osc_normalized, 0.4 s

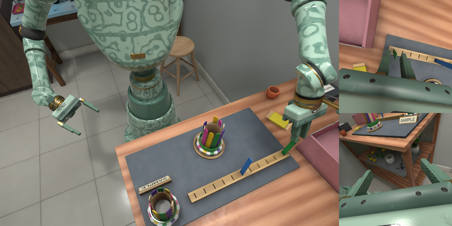R 324 -241 847, 50 80 -33, 83 -55 -6, 110. L 556 487 955, 35 10 -93, 29 -96 0, 22. Base. Camera 803 70 1495, -59 4 -81, 12 99 -4

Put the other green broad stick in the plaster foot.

[0.000, 0.000, 0.000, 0.000, 0.000, 0.000, -1.00, -0.003, -0.007, -0.004, 0.003, -0.013, -0.001, 0.59, 0.000, 0.000, 0.000]
